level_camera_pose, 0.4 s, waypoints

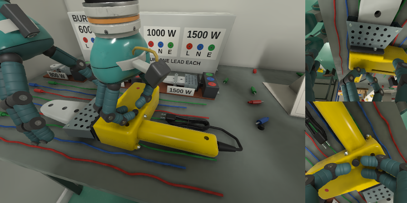R -39 174 176, 3 100 5, -70 6 -71, 14, tips 0 -16 129, 12 15 130, -12 15 130. L -142 138 167, 41 91 -9, 20 1 98, 126, tips 0 75 145, 12 -74 147, -12 -74 147. Base. Head 14 40. Camera 249, 0 64 77, 100 0 0
R490543294503600505430506429014t500500500i500500500m500500500 L464534292541591491520501598126t500500500i500500500m500500500 B500500500 E500500

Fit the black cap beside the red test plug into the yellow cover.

R490546294503600505430506429014i500501501m500501500 Lt500499501
